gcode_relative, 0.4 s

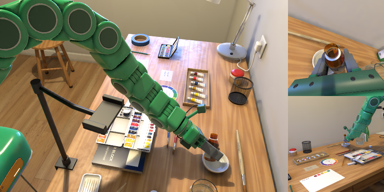R 798 247 79, 86 -25 -45, 7 -82 57, 43. Camera 650 -233 725, -14 73 -67, 98 20 1

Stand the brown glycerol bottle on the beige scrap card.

G91 G1 X-36.7 Y86.6 Z2.0 A6.6 B-0.2 C-0.1 S35.4
